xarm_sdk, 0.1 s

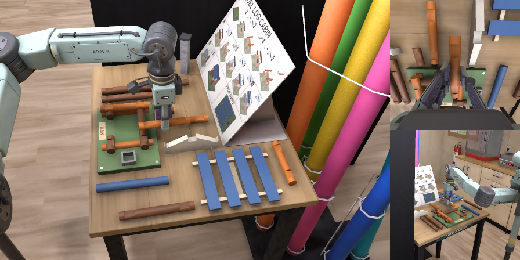R 564 333 78, 1 0 -100, 11 -99 0, 20. Base. Camera 569 -360 773, 8 68 -73, 100 -8 3
arm.set_servo_cartesian([564.5, 332.7, 78.3, -179.8, -0.3, 6.4])
arm.set_gripper_position(140)
base.move(0.0, 0.0, 0.0)

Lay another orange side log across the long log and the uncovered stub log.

arm.set_servo_cartesian([512.7, 318.0, 82.3, -180.0, 0.3, 5.9])
arm.set_gripper_position(0)
base.move(0.0, 0.1, 0.0)
